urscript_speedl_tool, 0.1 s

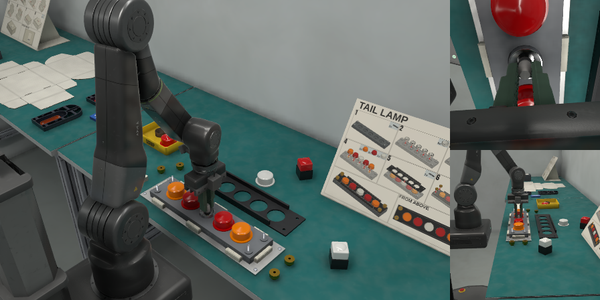R -68 840 991, 0 100 0, 69 0 72, 14. Base. Camera 902, -1 55 83, 100 2 0

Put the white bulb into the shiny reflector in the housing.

speedl(in_tool([0.002, 0.005, 0.006, 0.00, 0.00, 0.00]), a=5)
rq_move(254)
set_base([0.000, 0.000, 0.00])
